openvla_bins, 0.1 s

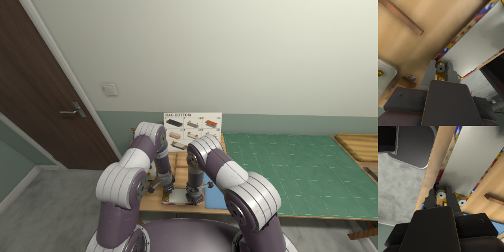R 29 417 776, 0 73 69, -50 -59 63, 25. L -124 376 818, -1 73 69, 49 60 -63, 25. Base. Camera 880, 0 -72 -69

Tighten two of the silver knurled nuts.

128 128 128 128 98 100 68 128 128 128 129 98 100 69 128 128 128
